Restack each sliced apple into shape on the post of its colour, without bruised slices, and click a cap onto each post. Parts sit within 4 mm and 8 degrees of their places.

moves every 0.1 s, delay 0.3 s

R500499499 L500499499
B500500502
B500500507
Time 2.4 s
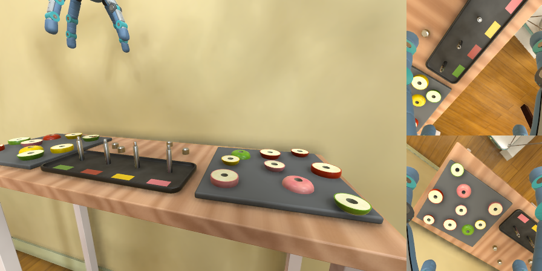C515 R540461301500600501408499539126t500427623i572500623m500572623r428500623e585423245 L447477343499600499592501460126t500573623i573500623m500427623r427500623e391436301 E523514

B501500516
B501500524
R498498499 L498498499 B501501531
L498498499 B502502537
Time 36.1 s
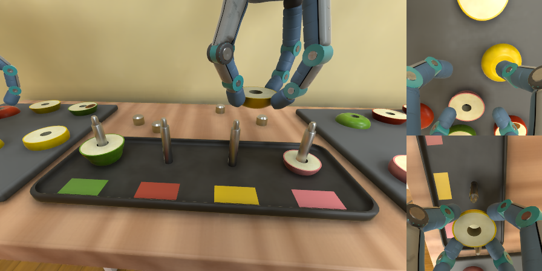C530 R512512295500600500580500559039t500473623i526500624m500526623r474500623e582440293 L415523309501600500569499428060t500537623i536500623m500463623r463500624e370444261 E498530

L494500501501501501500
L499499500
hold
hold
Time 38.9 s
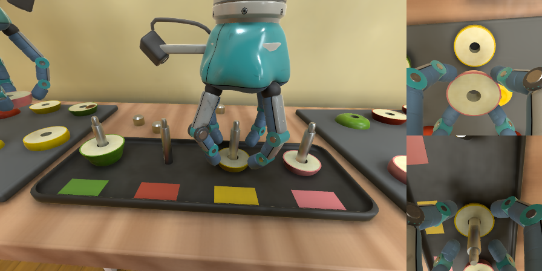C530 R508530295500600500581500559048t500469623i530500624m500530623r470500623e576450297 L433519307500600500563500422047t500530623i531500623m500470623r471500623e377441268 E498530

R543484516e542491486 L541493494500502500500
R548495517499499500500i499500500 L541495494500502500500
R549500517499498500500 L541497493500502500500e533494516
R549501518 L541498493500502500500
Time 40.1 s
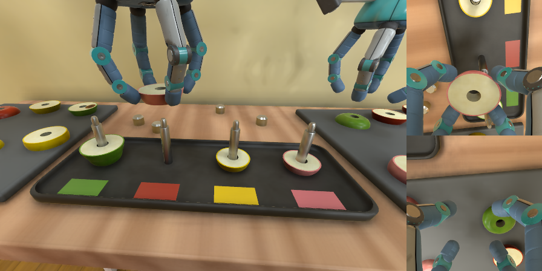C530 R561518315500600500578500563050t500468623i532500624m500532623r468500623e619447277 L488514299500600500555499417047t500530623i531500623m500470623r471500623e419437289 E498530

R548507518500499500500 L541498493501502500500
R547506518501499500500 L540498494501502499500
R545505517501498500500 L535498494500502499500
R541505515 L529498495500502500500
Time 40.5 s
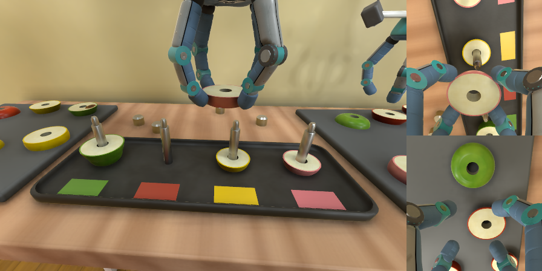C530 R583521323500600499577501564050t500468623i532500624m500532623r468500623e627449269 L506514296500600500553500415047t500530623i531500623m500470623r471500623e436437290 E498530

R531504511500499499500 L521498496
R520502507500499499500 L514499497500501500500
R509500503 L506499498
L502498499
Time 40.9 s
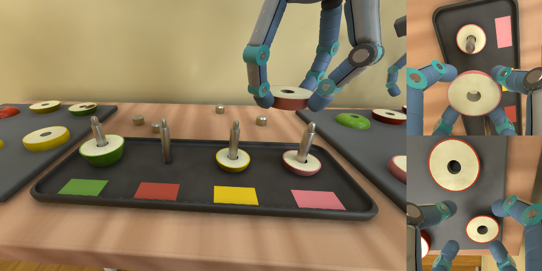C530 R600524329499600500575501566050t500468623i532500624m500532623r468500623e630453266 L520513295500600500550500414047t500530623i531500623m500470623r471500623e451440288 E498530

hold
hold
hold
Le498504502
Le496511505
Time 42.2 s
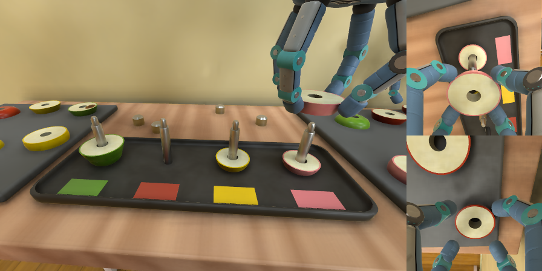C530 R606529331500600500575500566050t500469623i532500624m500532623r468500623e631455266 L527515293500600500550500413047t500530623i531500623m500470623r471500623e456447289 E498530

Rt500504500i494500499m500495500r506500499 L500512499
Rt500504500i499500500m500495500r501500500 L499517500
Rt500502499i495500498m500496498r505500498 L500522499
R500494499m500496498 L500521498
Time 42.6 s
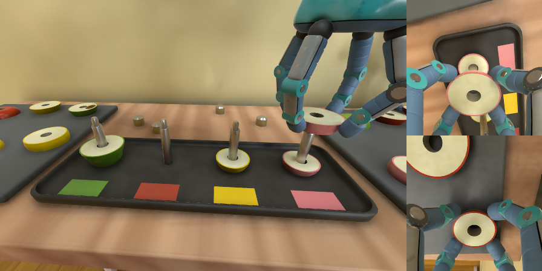C530 R606531331500600500575500566040t500473623i526500624m500527623r474500623e630456267 L528520293500600500550500413047t500530623i531500623m500470623r471500623e458450289 E498530

R500489499 L500517499i496501499m501503499r503501499e499516503
R494483497m500497499r504500499 L500510500t500499500i499500500m500501500r501500500
R487480495 L500504500t500501500i501500500m500499500r499500500
R477482492 Lt500502500i502500500m500498500r498500500
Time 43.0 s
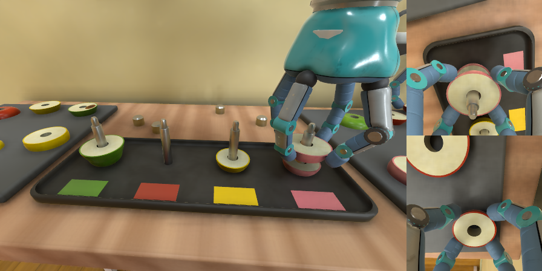C530 R606530331500600500575500566039t500474623i526500623m500526623r474500623e630455267 L528529293500600500550500413047t500530623i531500623m500470623r471500623e459455290 E498530

R467487489 Lt500503500i503500500m500497500r497500500
R462491488 L500492499t500504500i505500500m500496500r496500500
R461493487500499500500e492492507 L499482499t500504500i504500500m500496500r495500500
R461493486 L497469500t500503500
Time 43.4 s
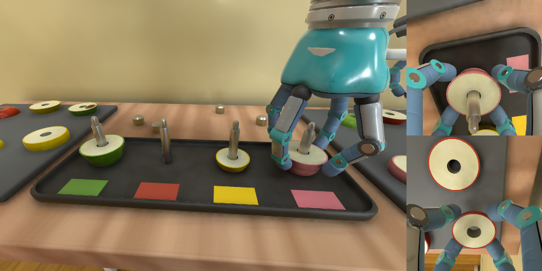C530 R600524330500600500575500566039t500474623i525500623m500526623r474500623e630453266 L528531293500600500550500413050t500531623i532500623m500468623r469500623e459458290 E498530

R461493486 L491461502m500498500
R462494487 L477467509t500501500
R462494488500499501500 L462480515500499500500
R461494488 L453491518500498500500
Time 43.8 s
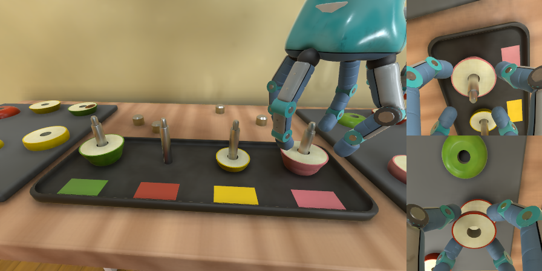C530 R581520324500600500574500567039t500474623i525500623m500526623r474500623e627450269 L527522294500600500550500413059t500536623i536500623m500464623r464500623e458454290 E498530

R461493487 L450496519500497500500
R462493487e479493516 L450498519500497500500
R462493487500499500500 L450499519500497500500
R461493487 L450500518500497500500
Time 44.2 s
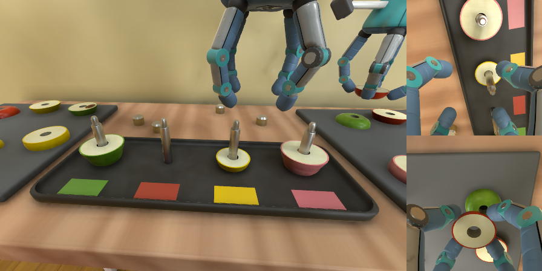C530 R564518319500600500574500568039t500474623i525500623m500526623r474500623e621448275 L510515300500600500551500414060t500537623i537500623m500464623r464500623e443448293 E498530

R461494487 L451500518500497501500e457499494
R462494487 L451502519500497501500e460500492
R462493487500499500500 L451504519500497500500e461503491
R462494487 L451506519500497500500
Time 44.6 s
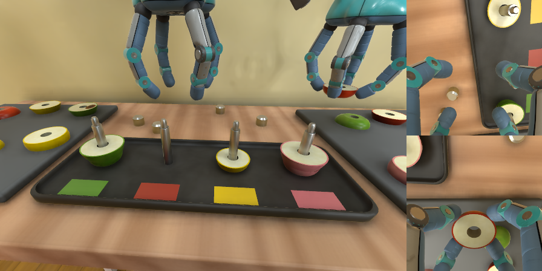C530 R547516313500600500573500568039t500474623i525500623m500526623r474500623e612446282 L488515309501600500555500417060t500537623i537500623m500464623r464500623e422448293 E498530

R461495487 L451507519501497501500
R461496487 L451507518501497501500
R462496487 L451506518500497500500
R462497487500499500500e464496508 L451506519500497500500
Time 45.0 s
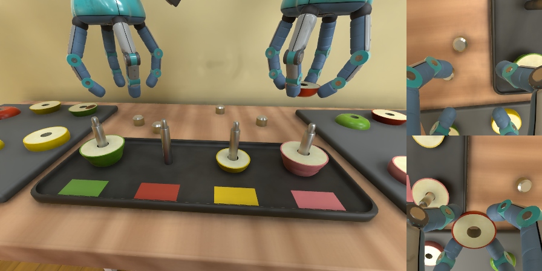C530 R530514308500600500572500569039t500474623i525500623m500526623r474500623e599444289 L467518317500600500559500419060t500537623i537500623m500464623r464500623e404449289 E498530

R461497488e462495506 L451507519500497500500
R461497488 L451507518500497500500
R462497487 L451506518501497500500e482503488
R466497488 L453506517501497501500
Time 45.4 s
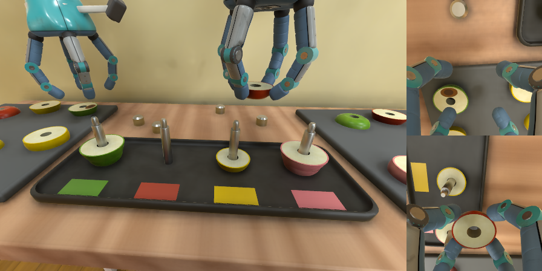C530 R512513303500600500572500570039t500474623i525500623m500526623r474500623e584443293 L445521326500600500563500422060t500537623i537500623m500464623r464500623e391452284 E498530

R471498490501499500500 L457505516500497501500
R479498493 L467504512500498500500
R486498495 L478502508500498500500
R493498497500500501500 L490500504
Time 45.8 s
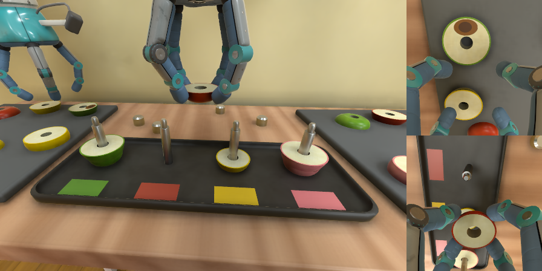C530 R496513298500600500572500570039t500474623i525500623m500526623r474500623e568442295 L424525334500600500566500425060t500537623i537500623m500464623r464500623e382454278 E498530

hold
L500498499
R501499499
hold
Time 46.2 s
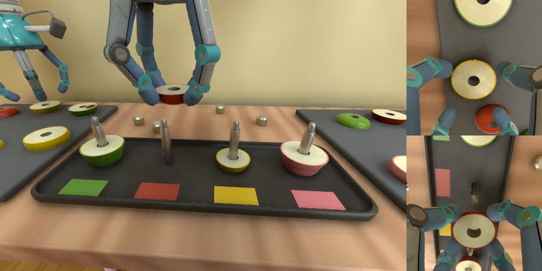C530 R491512296500600500571500570039t500474623i525500623m500526623r474500623e562442295 L416526337500600499568499427060t500537623i537500623m500464623r464500623e380457277 E498530

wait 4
R497500499t500502499i496499499r505499498
R493501499
R491504499
R492506499i496499499r504499499 L500500499
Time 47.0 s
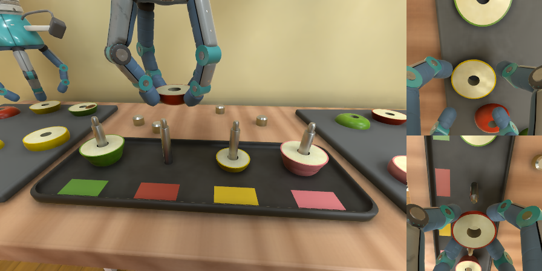C530 R491512297500600500571500570039t500474623i525500623m500526623r474500623e562442295 L416526337500600500568500427060t500537623i537500623m500464623r464500623e380456277 E498530

R495509499 L500504499
R498511499 L500509500
R500512499 L499513500
R500512499 L500513499t500496500i496500500m500504500r505500500
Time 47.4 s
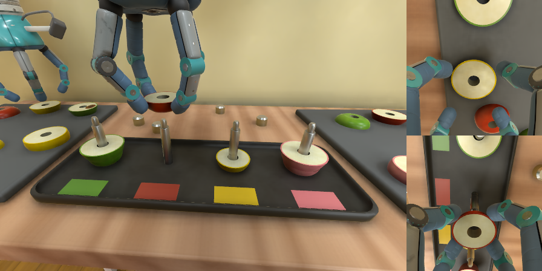C530 R488515296500600500571500570039t500474622i526500623m500526623r474500623e559444295 L416526337500600500568500427060t500537623i537500623m500464623r464500623e380457277 E498530

R500515499 L500509499t500495500i495500500m500505500r506500500
R500518499 L500503499t500495500i495500500m500505500
R500521499 L500500499t500495500i495500500m500505500r506500500
R500522499 Lt500495500i495500500m500505500r506500500
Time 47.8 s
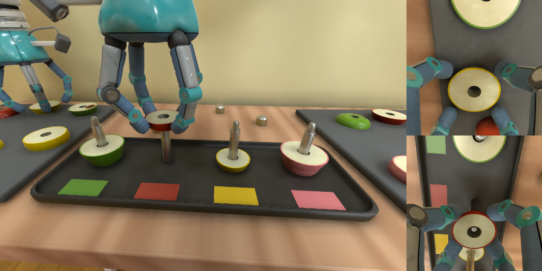C530 R487521296500600500571500570039t500474622i526500623m500526623r474500623e557447296 L416532337500600499568499427057t500535623i535500623m500465623r465500623e380459278 E498530

R500518499e496508501 Lt500497500i498500500m500505500r506500500
R501512499i497499499m500498499r503499499 L500498499t500497499i496500499m500505499r505500498
R500506499t500501500i499500500m500499500r501500500 L500494499
R500502499t500499500i501500500m500501500r499500500 L501488499m500504498r504500498
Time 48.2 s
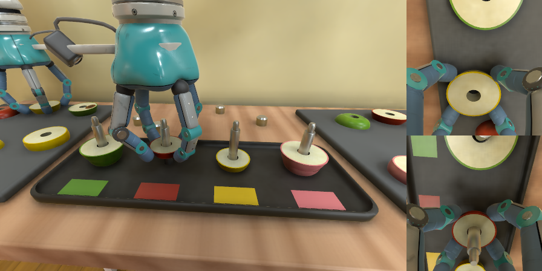C530 R487531297500600500571500570039t500474622i526500623m500526623r474500623e556453297 L416533337500600500568500426048t500530624i531500623m500469624r470500624e380460278 E498530

R500500499t500498500i502500500m500502500r498500500 L505482497
R500498499t500496500i504500500m500504500r497500500 L511479494
R500491499t500495500i505500500m500505500r495500500 L521482489
R500481499t500493500i509500500m500508500r491500500 L530486485e506488502
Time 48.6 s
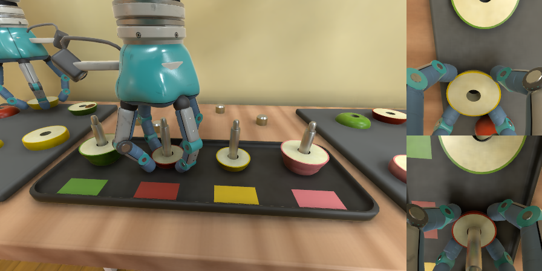C530 R487533296500600500571500570039t500474623i526500623m500526623r474500623e555454297 L416530337500600500568500426047t500530623i531500623m500470623r471500623e380459278 E498530

R501469499t500494500m500507500 L534489483500501500500
R504460501 L535491482
R517462505 L535492482500502500500
R532470509 L536491483
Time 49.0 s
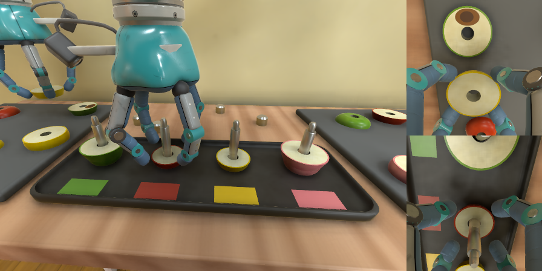C530 R487529296500600500571500570053t500467623i533500623m500533623r467500623e556452297 L426523332500600500568500426047t500530623i531500623m500470623r471500623e381455278 E498530

R543483512t500499501 L536491483
R549493513e546494496 L536491482500501499500
R550498513 L535492482500502499500
R550499513500501499500 L535491482
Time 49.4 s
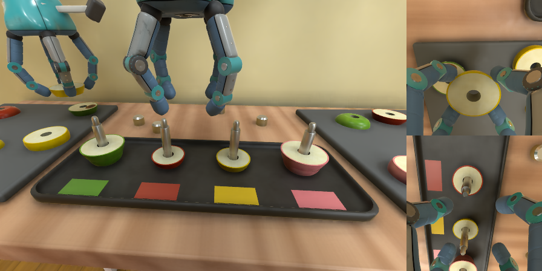C530 R495515299499600500571500570059t500464623i536500623m500536623r464500623e565444296 L440520326500600500566500425047t500530623i531500623m500470623r471500623e386452281 E498530

R550501514 L535492482499501500500e523491510
R550502514499501500500 L535492483499501500500e525491510
R550503514 L535493482500501500500
R549506514500501500500 L535494482500502500500
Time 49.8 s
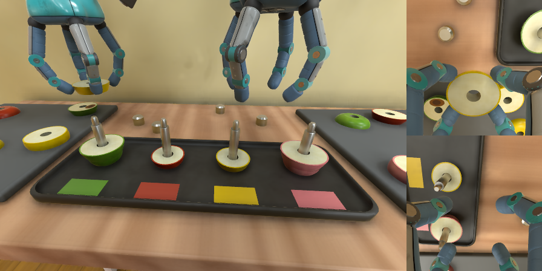C530 R519514306500600500572500570060t500463624i536500623m500536623r463500623e586443293 L457517317500600500565500424047t500530623i531500623m500470623r471500623e393449284 E498530

R549507513 L535496482
R549507513500501499500 L535497482500501500500
R549508514500501500500e528504481 L535497482500501500500
R549508514500501500500 L535497482
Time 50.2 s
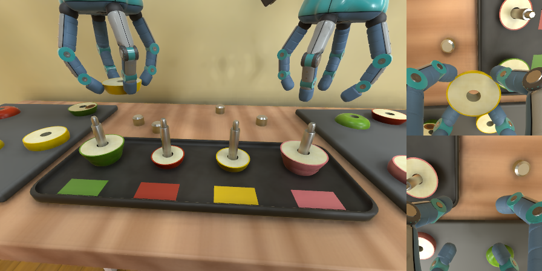C530 R541516312500600500573501569060t500463624i536500623m500536623r463500623e605445286 L472515310500600500563500422047t500530623i531500623m500470623r471500623e404446288 E498530

R549507514 L535497482500501499500
R549508514501501500500 L535498483500502499500
R546507513 L530498485i495500499m501503500r503500499
R541506511500501499500 L525498486500501500500
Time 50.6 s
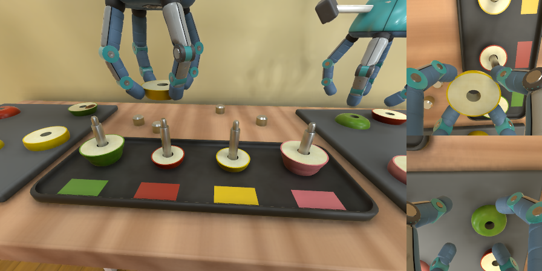C530 R563520318500600499573501568060t500463624i536500623m500536623r463500623e618448278 L488514303500600500562500422047t500530623i531500623m500470623r471500623e417445292 E498530

R531504509 L518498490500501500500
R520503506500501500500 L512498494500501500500
R510501502 L506498497
hold
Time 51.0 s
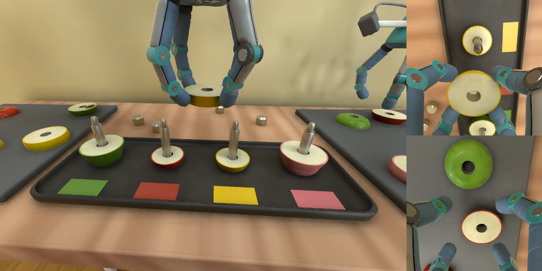C530 R582524324500600500574500567060t500463624i536500623m500536623r463500623e626451270 L500514296500600500560500420047t500530623i531500623m500470623r470500623e429445293 E498530

hold
L499499499
hold
hold
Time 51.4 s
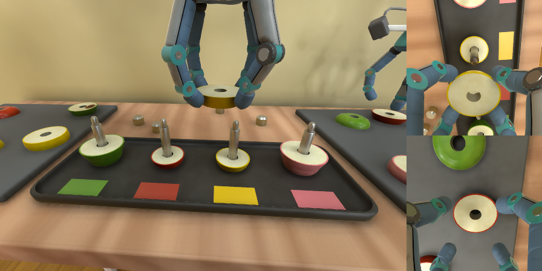C530 R586525325500600500575500566060t500463624i536500623m500536623r463500623e628452269 L503513296500600500560500420047t500530623i531500623m500469623r470500623e432445293 E498530

hold
R499498499
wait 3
R500504500 L505500498
R500510500 L510501497
R500514500e498504504 L512503497
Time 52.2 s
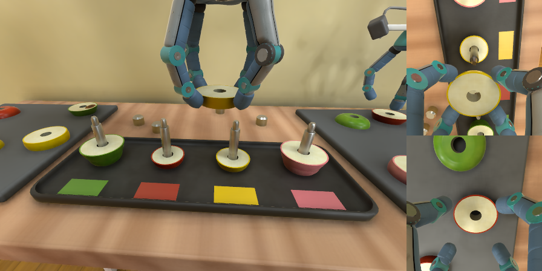C530 R586525325500600500575500566060t500463624i536500623m500536623r463500623e628452269 L502514296500600500560500420047t500530623i531500623m500469623r470500623e432445293 E498530

R500514499t500505500i496500500m500496500r504500500e498502503 L510506498
R500508499t500506500i495500500m500495500r505500500 L506509498
R500503499t500506500i495500500r505500500 L502510498e506502500
Rt500506500i495500500m500495500r505500500 L501510499e503501500
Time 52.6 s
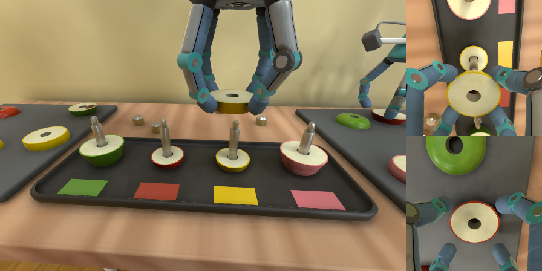C530 R586529325500600500575500566060t500463624i536500623m500536623r463500623e627453270 L506515295500600500560500420047t500530623i531500623m500469623r470500623e435446293 E498530

Rt500506500i495500500m500495500r505500500 L500512499e502507502
R500499499t500501499i498500500m500501500r505500500 L500518499
R500498499t500504499i495500499m500496499r504500499 L500522499
R500494499t500504498 L500521499
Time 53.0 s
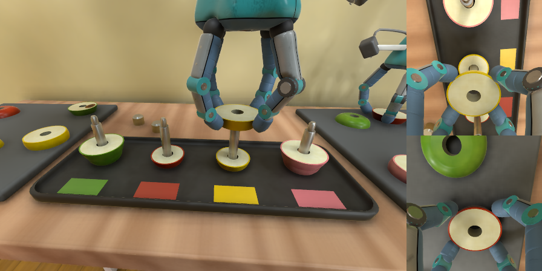C530 R586531325500600500575500566048t500470624i531500623m500532623r469500623e627454270 L507520295500600500560500420047t500530623i531500623m500469623r470500623e438447293 E498530

R499489499m500495499 L500516499t500498499i497500499
R494483498 L500510499t500499500i499500500m500501500r501500500
R488479496 Lt500501500i501500500m500499500r499500500
R478481492 L500500500t500502500i502500500m500498500r498500500
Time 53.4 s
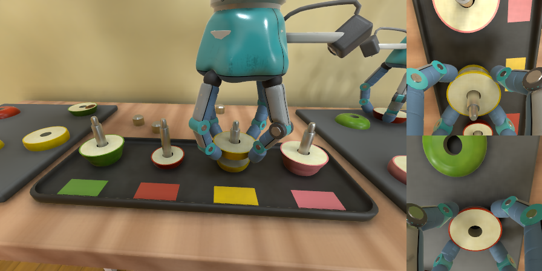C530 R586530325500600500575500566047t500471623i531500624m500532623r470500623e627453270 L507529295500600500560500420047t500530623i531500623m500469623r470500623e439453294 E498530

R468486489 L500498500t500504500i504500500m500496500r496500500
R463489488500499500500 L500491499t500505500i505500500m500495500r495500500
R462491487 L499481499t500506500i505500500m500494500r494500500
R463492487 L495468500t500504500i504500500r495500500
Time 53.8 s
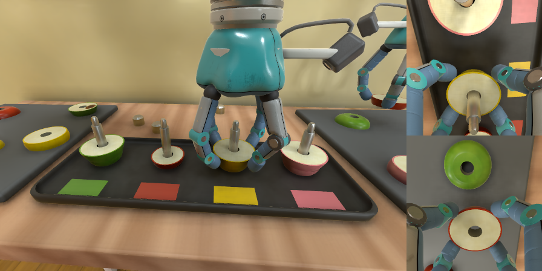C530 R579523323500600500575500566047t500471623i531500623m500531623r470500623e626451270 L507532295500600500560500420050t500532623i532500623m500468624r469500623e439455295 E498530

R463492487 L489460501
R462491487500499500500e479492515 L472468503
R462491487e477491515 L456482506
R462492488500499500500 L448492508500499500500
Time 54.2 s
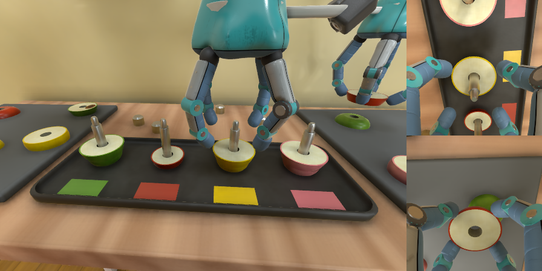C530 R562520318500600500574500567047t500471623i531500623m500531623r470500623e620449276 L506522295500600500560500420062t500538623i537500623m500462624r463500623e437451294 E498530

R463492488 L447497508
R464492487 L447499508e451496487
R463492487500499500500 L447499508500499501500
R462493488 L447498508
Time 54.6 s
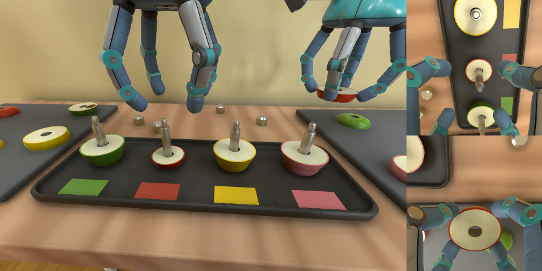C530 R545517313500600500573500568047t500471623i531500623m500531623r470500623e611446283 L487515298501600500560499420063t500538623i538500623m500462624r462500623e420445292 E498530

R463494488 L446499508500499500500
R463495487e467494510 L446501508501499500500
R462497487500499500500 L447502508
R462498488 L447504508500499501500
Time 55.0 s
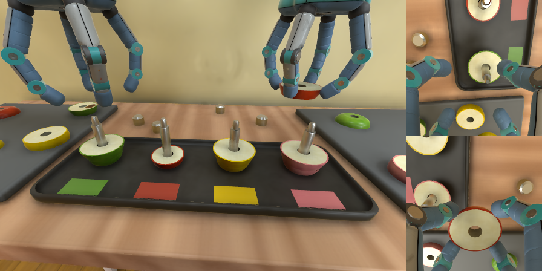C530 R531514308500600500573500569047t500471623i531500623m500531623r470500623e599444289 L467515301500600500561500421063t500538623i538500623m500462624r462500623e399444286 E498530

R462497488 L447506508e469504473
R463497487501499501500 L447508508500499500500e472503472
R464497487 L448508508
R467498489 L448507508501499501500
